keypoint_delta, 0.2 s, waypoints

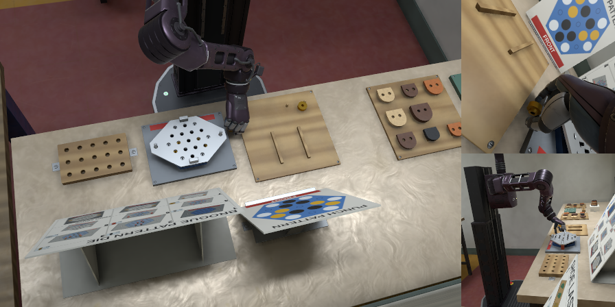R 105 1089 591, -23 97 -7, 31 0 -95, 18, tips 12 17 104, 13 60 105, 5 37 62, -8 34 55, -18 33 50. Base. Camera 1908, 8 90 42, 100 -9 0

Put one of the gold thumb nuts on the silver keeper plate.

R500500500502500494498500505t501504500i500496500m500500499r500500500l500500500 B500500500
